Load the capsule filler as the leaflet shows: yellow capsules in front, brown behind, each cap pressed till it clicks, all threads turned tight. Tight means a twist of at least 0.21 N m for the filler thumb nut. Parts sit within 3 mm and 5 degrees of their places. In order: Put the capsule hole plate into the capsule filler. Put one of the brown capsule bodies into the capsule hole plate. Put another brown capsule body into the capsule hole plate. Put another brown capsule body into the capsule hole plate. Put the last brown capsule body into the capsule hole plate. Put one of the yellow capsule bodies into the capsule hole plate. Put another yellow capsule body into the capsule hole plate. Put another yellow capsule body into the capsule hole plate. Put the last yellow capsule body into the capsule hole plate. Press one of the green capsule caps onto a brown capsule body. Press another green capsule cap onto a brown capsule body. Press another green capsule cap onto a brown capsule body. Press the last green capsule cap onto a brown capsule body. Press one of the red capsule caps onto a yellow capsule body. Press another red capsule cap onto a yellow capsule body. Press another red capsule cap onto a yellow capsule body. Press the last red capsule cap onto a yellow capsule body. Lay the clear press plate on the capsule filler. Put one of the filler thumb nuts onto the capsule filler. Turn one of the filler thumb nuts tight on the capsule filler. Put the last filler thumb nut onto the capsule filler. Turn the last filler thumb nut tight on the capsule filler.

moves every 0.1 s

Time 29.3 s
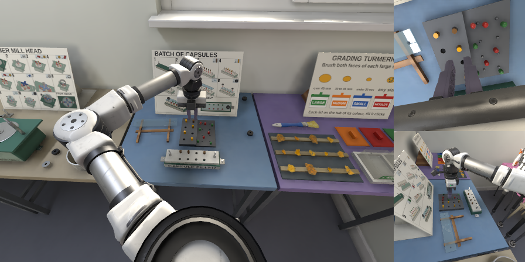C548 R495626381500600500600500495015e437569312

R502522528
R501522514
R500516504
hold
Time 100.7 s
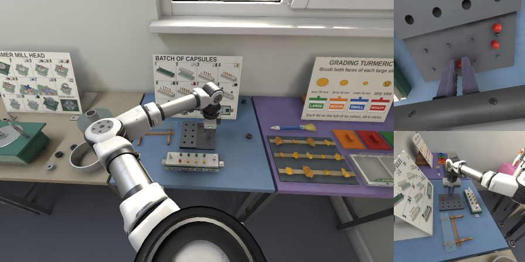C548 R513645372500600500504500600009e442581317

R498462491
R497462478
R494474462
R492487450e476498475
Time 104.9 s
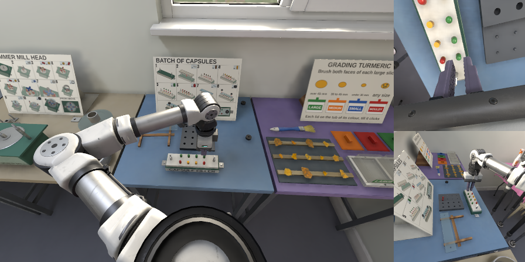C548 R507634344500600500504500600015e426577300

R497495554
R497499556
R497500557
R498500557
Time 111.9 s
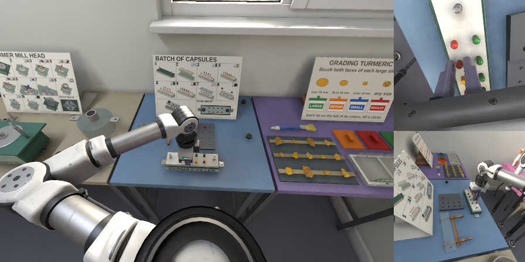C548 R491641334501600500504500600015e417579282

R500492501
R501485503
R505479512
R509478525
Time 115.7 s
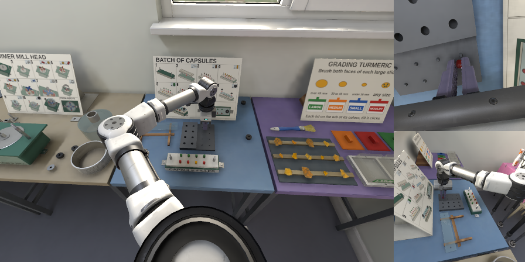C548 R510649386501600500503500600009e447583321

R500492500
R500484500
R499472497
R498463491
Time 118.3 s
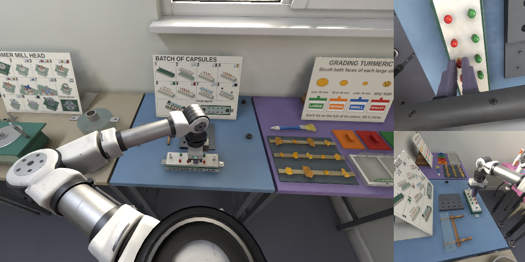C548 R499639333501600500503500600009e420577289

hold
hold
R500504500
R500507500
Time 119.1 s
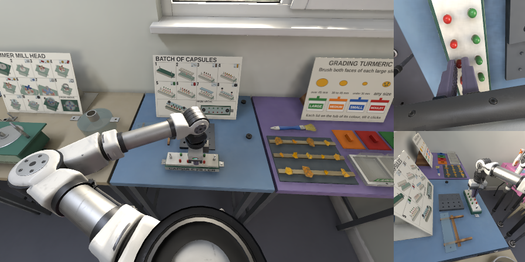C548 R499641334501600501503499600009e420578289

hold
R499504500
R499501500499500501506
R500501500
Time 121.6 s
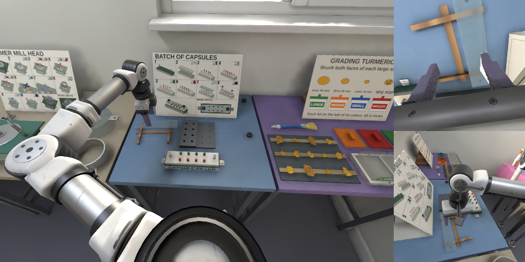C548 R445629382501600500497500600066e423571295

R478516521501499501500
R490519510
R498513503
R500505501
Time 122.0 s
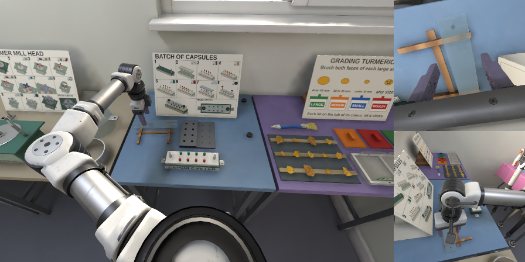C548 R439635387501600500497500600066e425574298

hold
hold
R500510500
R499521500
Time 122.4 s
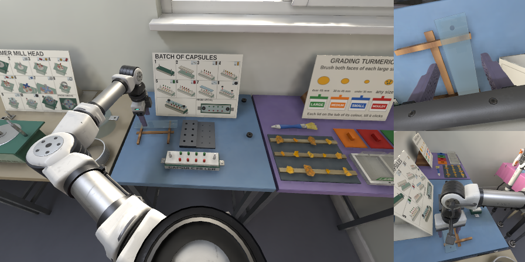C548 R439639388500600500497500600066e425575298

R499524500
R500520500
R501511500
R500503500
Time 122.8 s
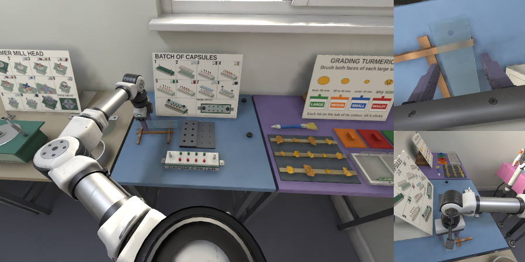C548 R439645388500600500497500600066e426579298

R500500500
R500500500500500500467
hold
hold
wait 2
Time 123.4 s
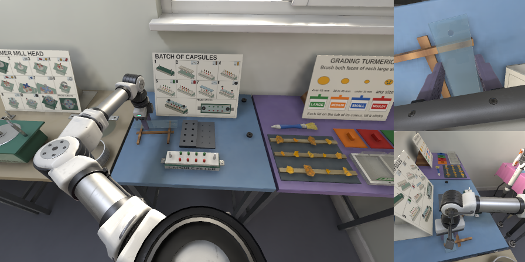C548 R439645388500600500497500600048e426579299

hold
R500498500
R500491500
R501480499
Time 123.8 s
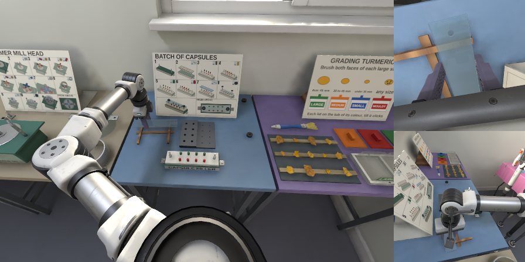C548 R439643387500600500497500600047e426578298

R503466496
R508458491500501500500
R520468478499502500500
R532485465499502500500
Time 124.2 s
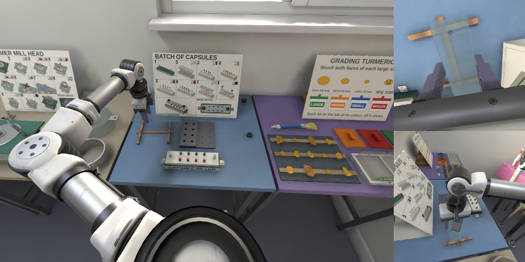C548 R445629381500600500498500600047e423570295

R537496459
R538499458500502499500
R538500458
R538500458499502500500e493502484
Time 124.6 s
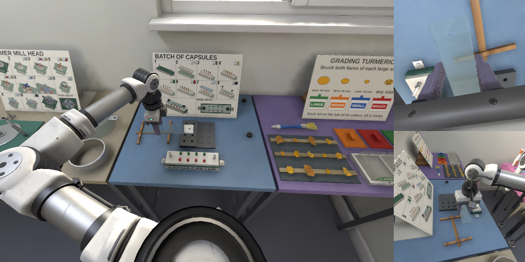C548 R462628363500600501501499600047e418569285

R539501458499502500500
R539501458
R538500459499502499500
R536501461
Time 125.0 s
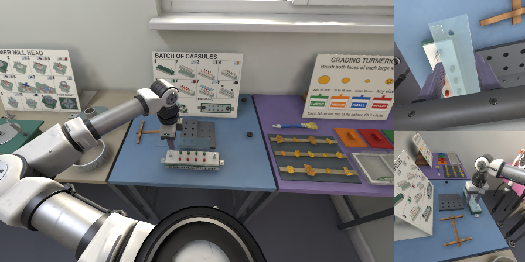C548 R478627345500600501504499600047e416568280

R528502470
R519503480500501500500
R510502490
hold
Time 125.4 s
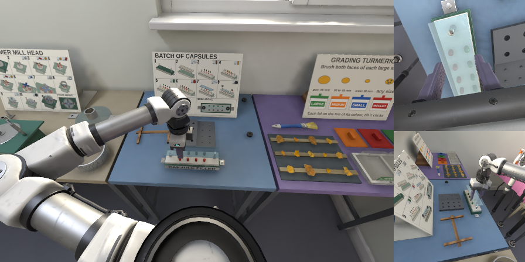C548 R485628338500600501505499600047e416568280

hold
R500500500
hold
R500502500
R500504500500499500500
R501506500
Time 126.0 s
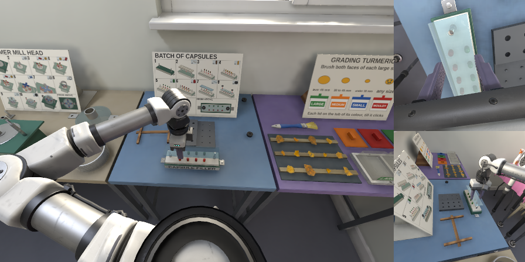C548 R485629338500600500504500600047e416568280

R501507500
R500505500
hold
hold
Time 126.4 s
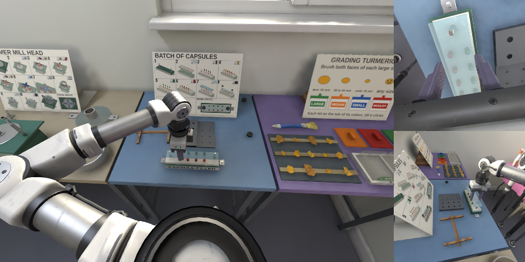C548 R485631338500600500504500600047e416569280

hold
R500504500
R500509500
R500509500
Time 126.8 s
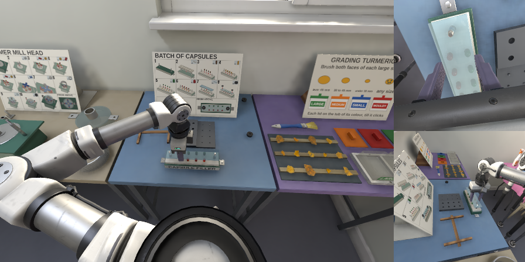C548 R485633338500600500504500600047e416570280

R500507500500500500514
R500504500
hold
hold
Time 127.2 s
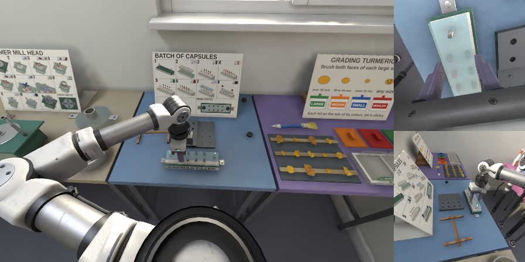C548 R485634338500600501504499600050e416571280

hold
hold
R500498500
R500491500
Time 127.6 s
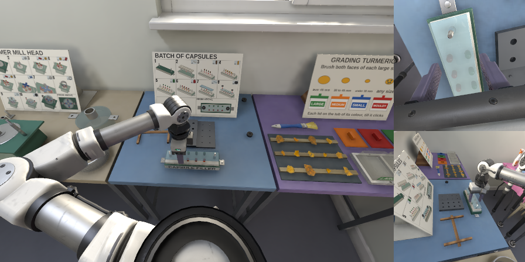C548 R485634338500600500504500600061e416571280

R504484502500498500500
R519483508500488500500e509494521
R535488516500477500481e516497538
R546494521500470500500
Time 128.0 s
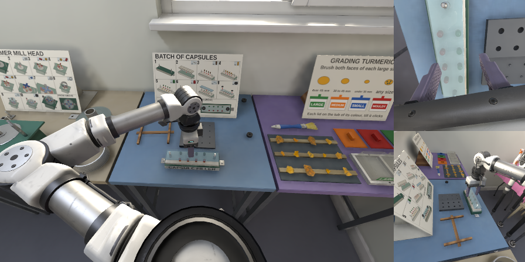C548 R496629342500600500480500598061e420570288

R550498523500468500500
R552500523500467499500
R553499524500466499500
R553499524501465500500
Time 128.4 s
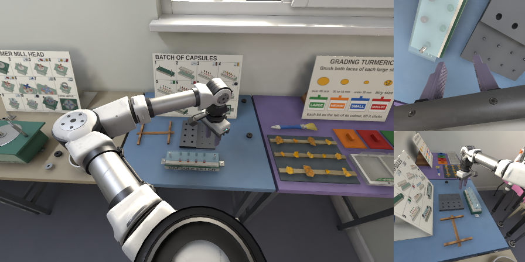C548 R518629353500600499436501576042e435569311

R552500523501466500500
R552500523501466499500
R552499524501466499500
R552499524501466500500
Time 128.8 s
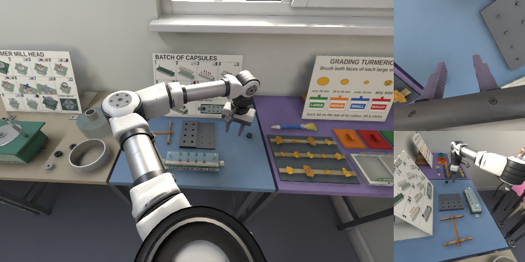C548 R541629363500600500406500535042e455567326

R552501523500466500500
R549507522500466499500e549506520
R542514519501468499500e543510515
R526519512501476500500e525513508
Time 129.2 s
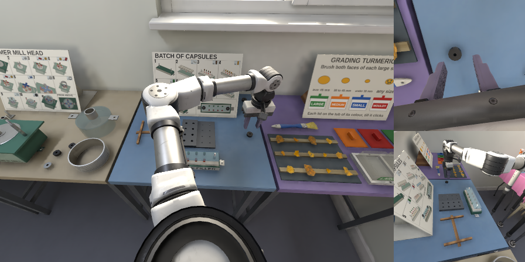C548 R560632372500600500401500488042e476568335

R510520506501485500500e510510503
R501514502501493499500e502507501
hold
hold
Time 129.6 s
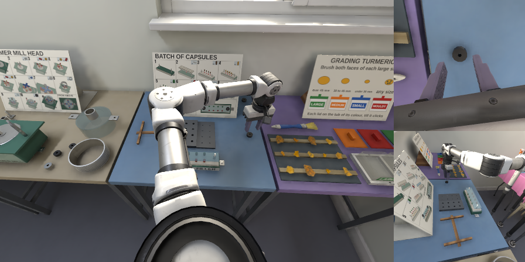C548 R561637373500600500402501478042e479571336

hold
R500507500500506500500
R499514500500512500500
R499518500500514500500
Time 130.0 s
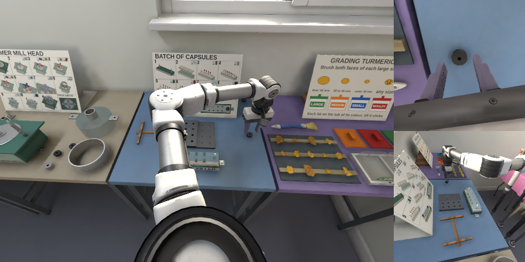C548 R561641373500600500401500490042e479573336

R500519501500512500500
R500517501500507500500
R500513500500503500472
R500507500
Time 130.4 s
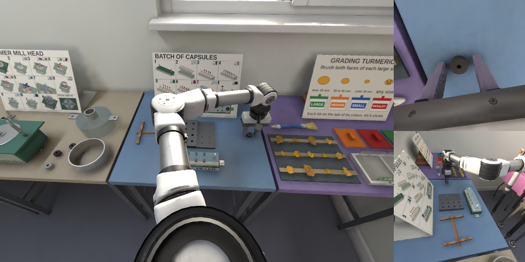C548 R561647373500600500400500499042e479576337

hold
hold
hold
hold
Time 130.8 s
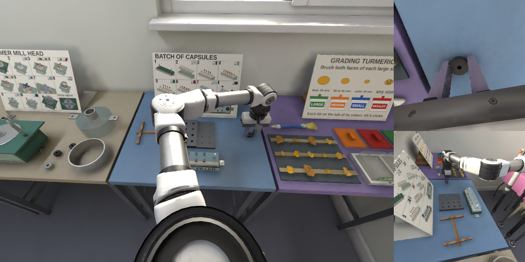C548 R561647373500600500400500499026e479577337

R500498500
R500492500
R500483500500498500500
R500471500500488500500
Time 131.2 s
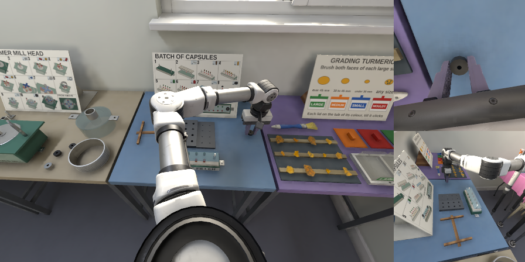C548 R561642373501600500400501496026e479575336

R498462497500477500500
R489460490500470500500
R479466481499468500500
R469480473499468500500
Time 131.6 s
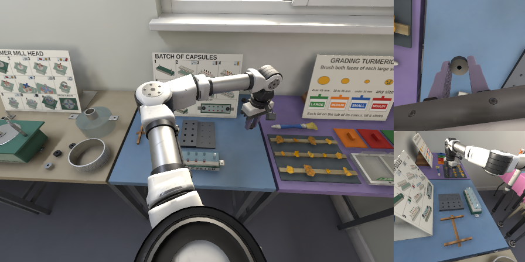C548 R555627367501600501412501453026e473566334

R464494469499468501500
R462500467499467501500e458498481
R461501466499467500500
R461501466500467500500
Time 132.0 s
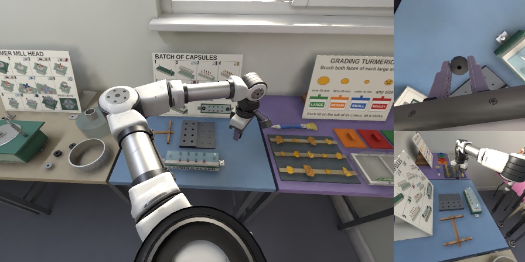C548 R539626353501600501445501417026e455564326

R461501466500467500500
R463501467499468500500
R465502469499471500500
R473502476499479500500
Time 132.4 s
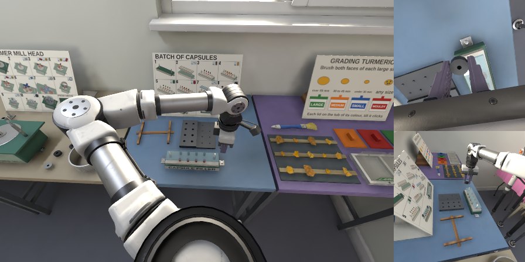C548 R523627339501600501486501401026e439561313

R482502484499487500500
R492502492
R498501498
R500500500500500501500
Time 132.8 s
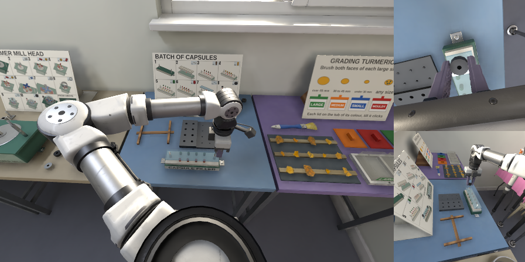C548 R520627336501600500494500400026e434561309

hold
R500500500500500500500
R499501500
R493503501500499500500
